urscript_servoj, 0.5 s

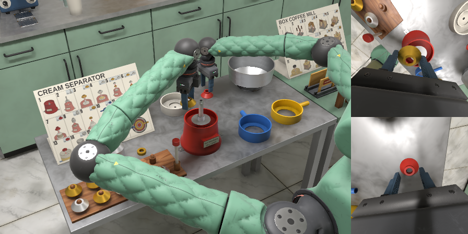R joints 103 21 -111 64 -72 80 -53, 992 -108 51, 0 0 -100, 100 5 0, 50. L joints 101 44 -80 109 -77 103 109, 707 156 229, 0 0 -100, 66 -76 0, 58. Torso joints 462. Base. Camera -319 736 1046, 71 -36 -60, -48 -88 -3
servoj([1.8013, 0.3594, -1.9409, 1.1229, -1.2563, 1.4022, -0.9198]) # right
rq_move(138) # right
servoj([1.7627, 0.7612, -1.3959, 1.9042, -1.3438, 1.8045, 1.8962]) # left
rq_move(121) # left
set_torso([0.462])
set_base([0.000, 0.000, 0.0000])

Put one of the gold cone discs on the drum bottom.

servoj([1.8094, 0.6704, -1.4708, 1.8759, -1.3263, 1.7375, 1.9502]) # left
rq_move(144) # left
set_base([0.000, 0.000, 0.0002])
